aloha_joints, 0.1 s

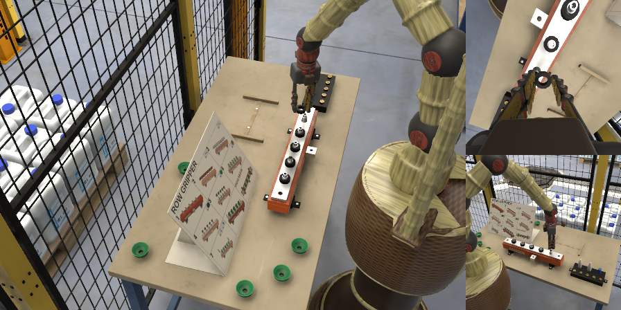R joints 17 9 38 99 1 33 -159, 508 -143 981, 2 0 -100, 63 78 1, 33. Torso joints 303. Base. Camera -142 1054 2136, 44 -54 -72, -79 -61 -2
[0.297, 0.154, 0.658, 1.736, 0.017, 0.575, -2.772, 0.25, 0.303, 0.000, 0.000, 0.000]

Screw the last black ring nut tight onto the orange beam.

[0.318, 0.147, 0.667, 1.754, -0.004, 0.562, -2.834, 0.17, 0.303, 0.000, 0.000, 0.000]
